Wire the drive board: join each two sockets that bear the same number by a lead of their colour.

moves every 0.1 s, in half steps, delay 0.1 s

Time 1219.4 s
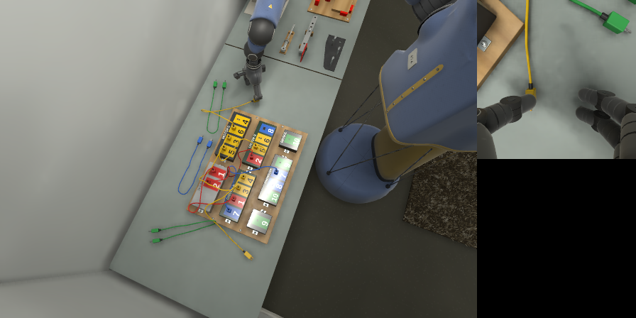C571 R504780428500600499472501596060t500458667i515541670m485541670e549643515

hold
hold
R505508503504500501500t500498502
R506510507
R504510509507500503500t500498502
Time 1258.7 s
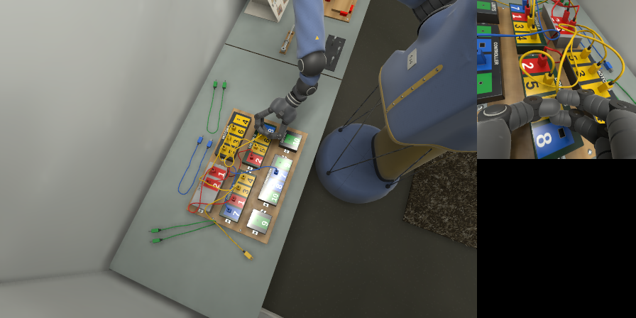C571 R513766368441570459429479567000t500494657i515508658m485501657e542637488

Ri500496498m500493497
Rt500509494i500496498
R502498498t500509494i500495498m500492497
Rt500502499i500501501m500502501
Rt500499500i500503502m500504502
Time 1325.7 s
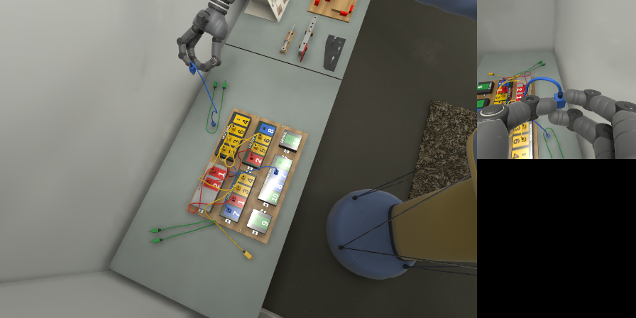C571 R457687390455562436418500557000t500489660i515519661m485499658e602656454

Rt500510494i500483490m500497497
Rt500508496i500485492m500499499
R499496496
R499498496m500498498
hold
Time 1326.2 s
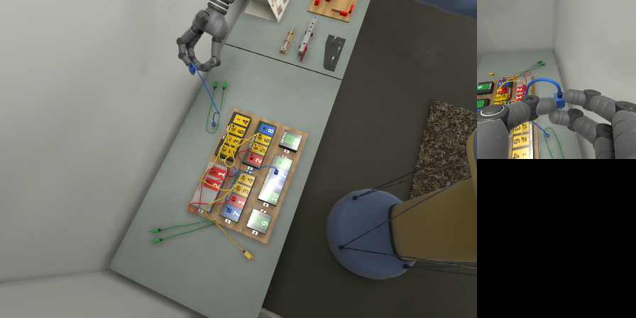C571 R456687390455562436418500558000t500489661i515519661m485500658e602656454

hold
hold
hold
hold
hold
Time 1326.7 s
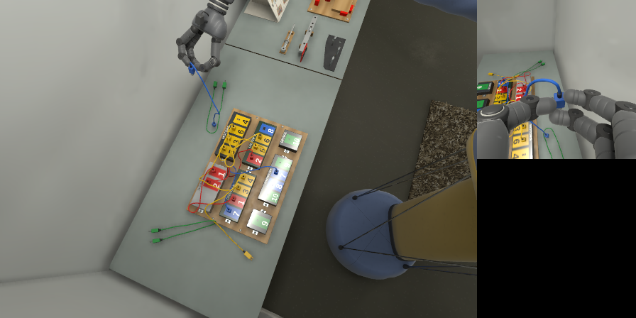C571 R456687390455562436418500558000t500488661i515519661m485500658e601656454

hold
R504474507
R508454521
R517442543t500509494i500485491m500497498
R527448560t500508495m500498498
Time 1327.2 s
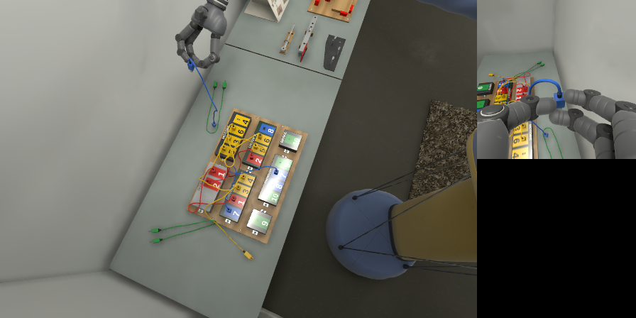C571 R456683392455562436418500558000t500488661i515519661m485500658e602654455

R534458575e524460528
R538474576e536450536
R541484579e537458533
R543490581e536470527
R543496579e531476522
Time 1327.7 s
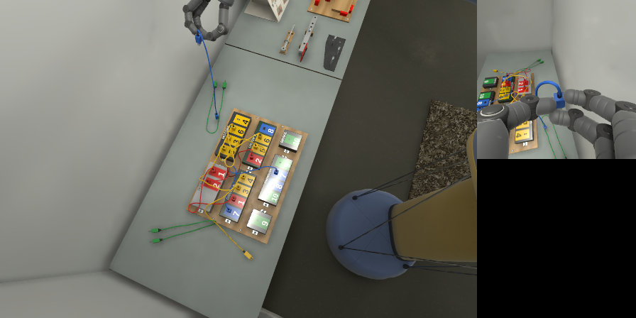C571 R464674412454562436418500558000t500488661i515519661m485500658e610643463

R543496579e536464525
R546498576500498500500e535464523
R552498577
R557500570
R562502565
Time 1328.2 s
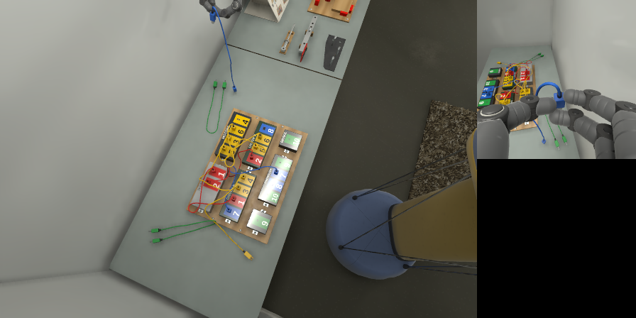C571 R474675433455562435418500557000t500488661i515519661m485500658e622636471

R566502562
R571502559
R574506552
R579506547
R580508543
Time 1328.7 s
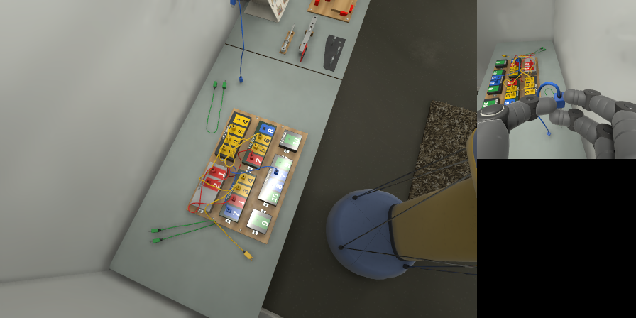C571 R491676450455562436418500557000t500488661i515519661m485500658e637632477

R584508542
R584508540
R584508540
R572508534
R563506530
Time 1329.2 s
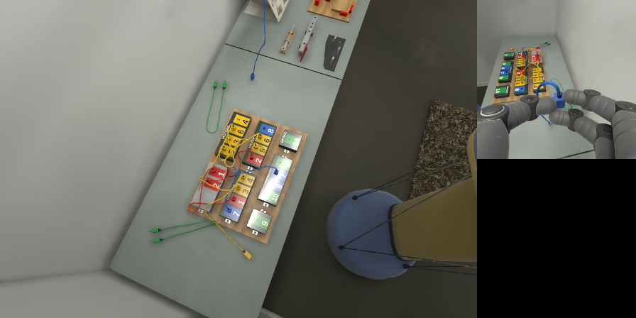C571 R511679462455562436418500557000t500488661i515519661m485500658e658625482

R547504521
R535500513
R520500506
R510498500
hold
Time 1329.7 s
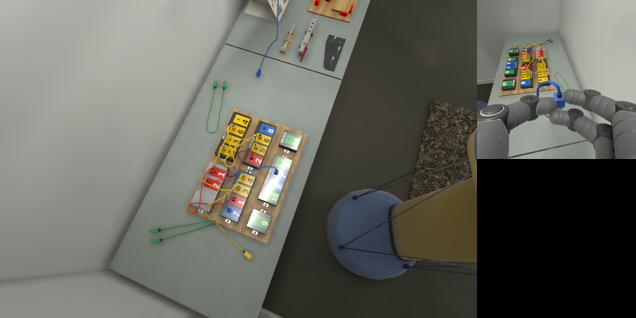C571 R522680469455562435418500557000t500488661i515519661m485500658e668618484

hold
hold
hold
hold
R505496497
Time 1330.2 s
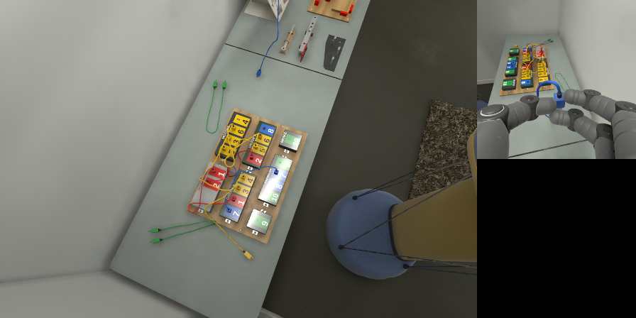C571 R522681469455562435418500557000t500488661i515519661m485500658e668618484

hold
hold
hold
R498500470
R492504442
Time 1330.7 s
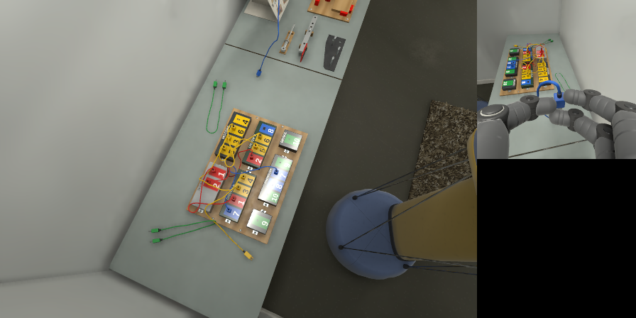C571 R522681469455562435418500557000t500488661i515519661m485500658e668618484

R488508421
R488510411500500500500t500511493i500484491m500496497
R487514407t500513492i500483490m500495496
R487516407498498498500t500514490i500481489m500493495
R489520408t500516489i500480488m500492494
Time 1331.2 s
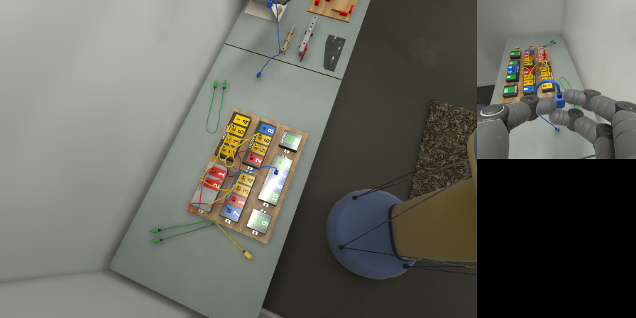C571 R519684450456562436418501557000t500488661i515519661m485500658e669618484

R491524408m500493495
R493526407t500512492i500483490m500495497
R495528407500498500500t500514491i500481489m500494496e483518497
R498532409
R498534413498498498500
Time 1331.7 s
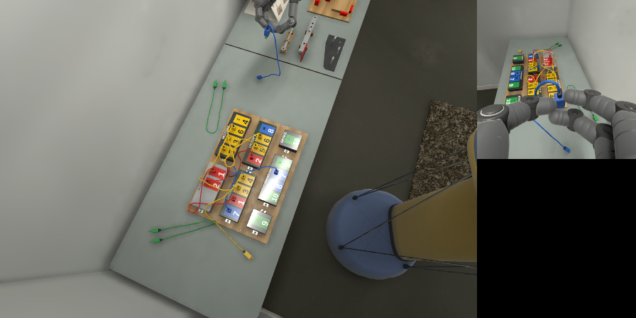C571 R517691426457562434417502556000t500489660i515519661m485500658e666622483

R501542414
R499546416t500510494i500484492m500497498
R499550423i500485492m500498498
R499556423t500509495
R498560429500498498500t500509494
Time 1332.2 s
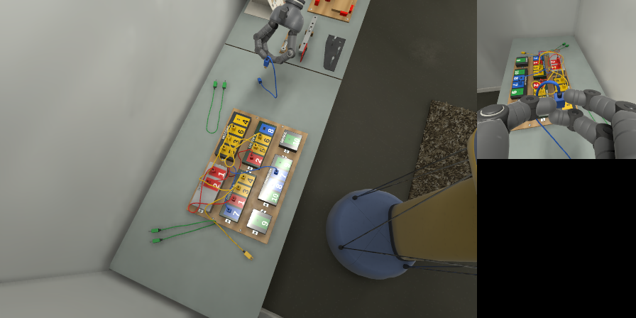C571 R517703404459562433417503555000t500489660i515519661m485500658e661630482

R497568433
R494572442t500509495e471548488
R496576450500500500500e473544487
R499580455t500510494i500484491m500497498
R500584461500500500500t500512492i500483490m500495496
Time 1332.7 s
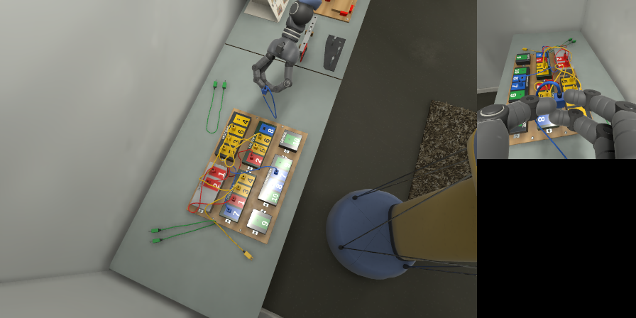C571 R516722389460562433416505554000t500488660i515519661m485500658e653642479

R502586469500500498500t500514491i500481489m500494496
R501588473i500482489
R502590479500498500500t500512493i500483490m500496497
R502588481500498500500t500509494i500485491m500498498
R503580485i500485492e484540483
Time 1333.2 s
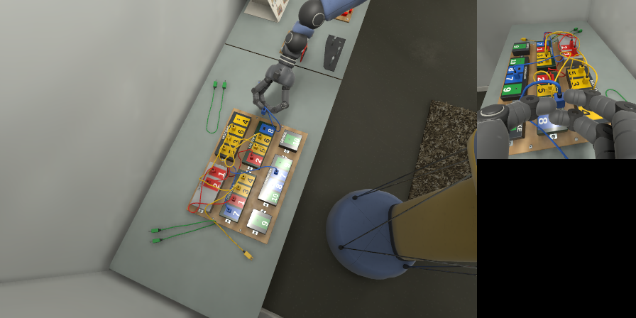C571 R515745381462562432415506553000t500489660i515519661m485500658e648656474

R505572487t500508495
R504556491t500510494i500484491m500497498
R505542493t500509495i500486492m500498499
R503520495t500510494i500485491m500497498
Rt500510492i500488495m500498498
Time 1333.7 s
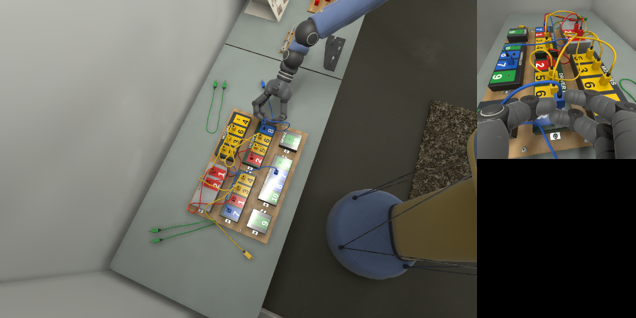C571 R516763379462562431415506553000t500489660i515519661m485500658e645664470

hold
hold
hold
hold
R500496500
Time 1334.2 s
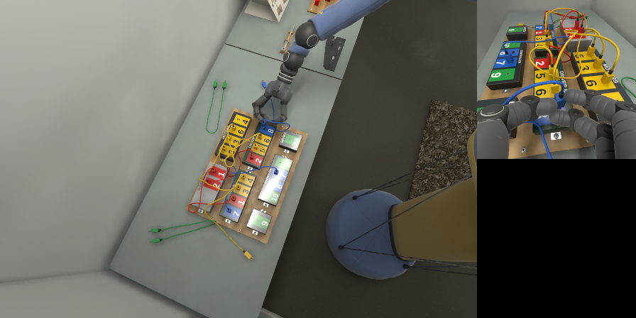C571 R516764378462562432415506553000t500489659i515520662m485501657e645665470

hold
hold
hold
R504502497503506504500
R507506494504510507500
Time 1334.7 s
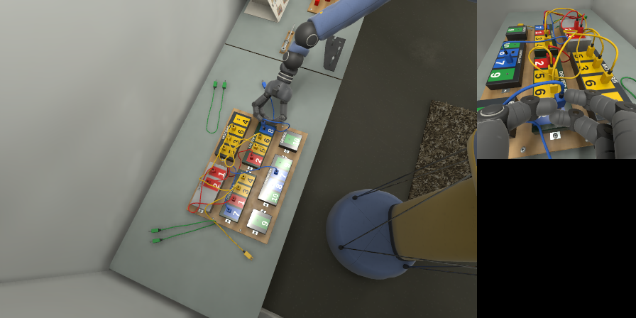C571 R516764379461562432415506553000t500490659i515520662m485501657e645665470

R511508494506512509500t500510493i500486493m500497498
R511508494506514509500t500509494i500487494m500498499
R509508494506514511500
R509508496506514509500
R505504497
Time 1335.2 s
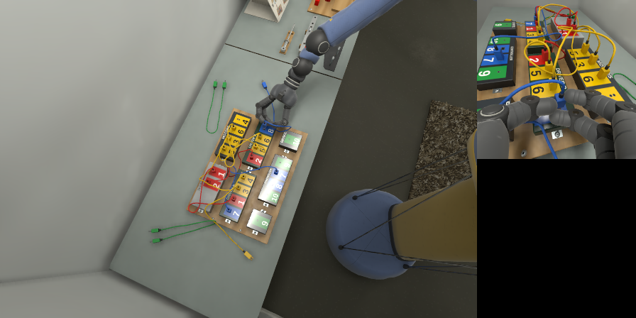C571 R517767378449562440422496562000t500490659i515520663m485501657e651666471

R504500497501504504500
hold
hold
R502498498
R502500498
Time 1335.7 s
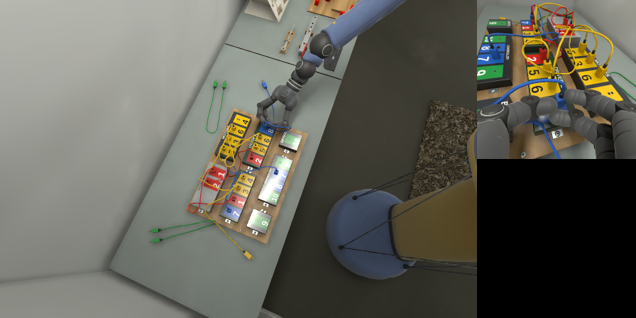C571 R518768378446561442424494564000t500490659i515520663m485501657e653666471

R502502498
R502502498
hold
R500500498
R500500498
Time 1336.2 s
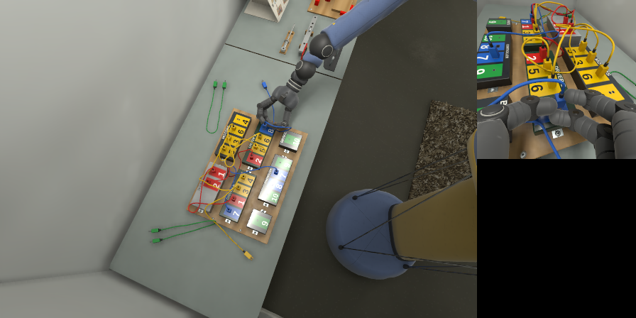C571 R518769378446561442424494564000t500490659i515520663m485501657e653667471

R501500496
R502500498
hold
R502498498
hold
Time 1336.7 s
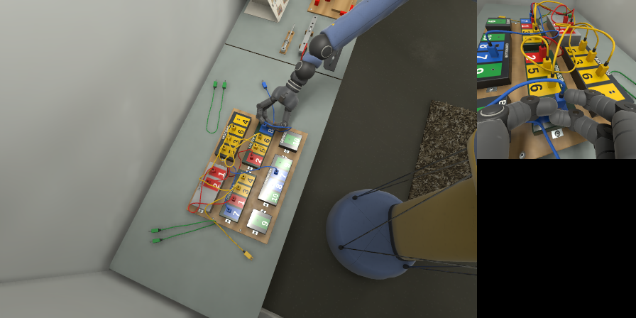C571 R517769378446561442424494564000t500490659i515520663m485501657e653667471

hold
hold
R502500498
R504502497
R504502497t500510494i500486493m500497499
Rt500512492i500485492m500495497
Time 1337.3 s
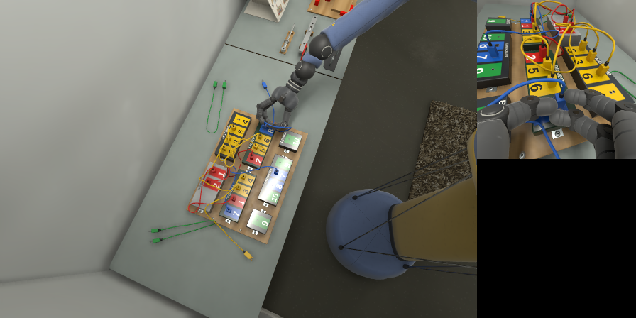C571 R517769378446561442424494564000t500490659i515520663m485501657e653667471

Rt500513491i500483491m500494497
Rt500515490i500481490m500493496
R502500498t500516489i500480489m500492495
Rt500518488i500478488m500490494
hold
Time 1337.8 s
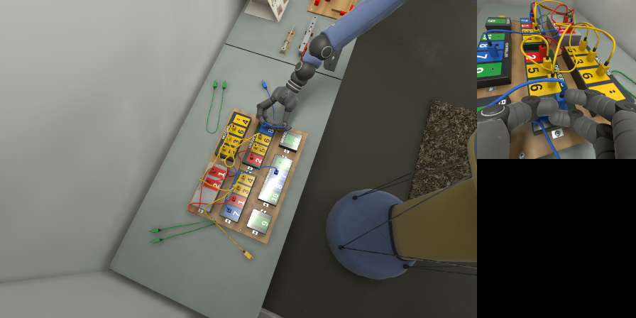C571 R517769378446561442424494564000t500491658i515520663m485500657e653668471

Rt500517488
R502502498t500517488i500477487
R502504498
R504506497
hold
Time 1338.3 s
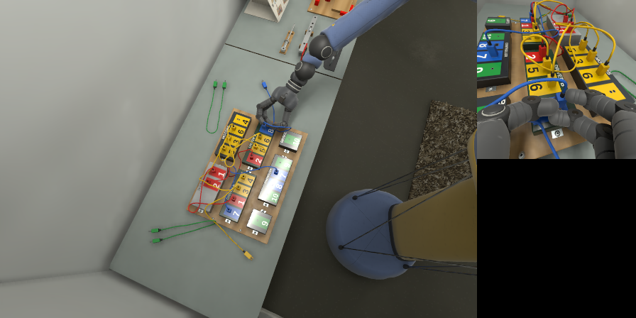C571 R517770378446561442424494564000t500491658i515521664m485500657e653668470

hold
hold
R501502496
R501504496
hold
R504506497
